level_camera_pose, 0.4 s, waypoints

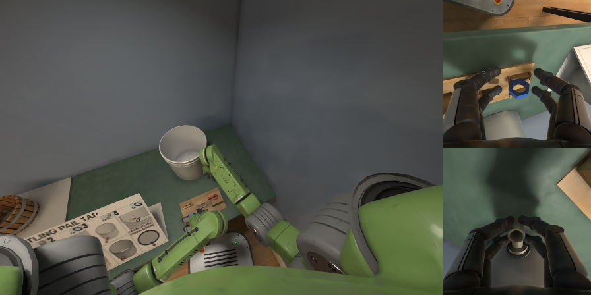R -54 751 383, -3 97 24, -44 21 -88, 5, tips 18 -11 145, 18 10 145, -18 15 145, -18 -15 145. L -132 776 130, -42 88 20, -86 -32 -39, 55, tips 18 35 147, 18 -35 147, -18 -36 147, -18 35 147. Base. Camera 815, 0 81 58, 100 0 0
R487688346497597524456521412005t500500500i500500500m500500500r500500500 L467694282458588520414468461055t500500500i500500500m500500500r500500500 B500500500

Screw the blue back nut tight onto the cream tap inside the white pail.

R487688346496597525456521412000t500503499i501495498m501481491r502519491 L466694282458588520414468461055i500499500m500499500
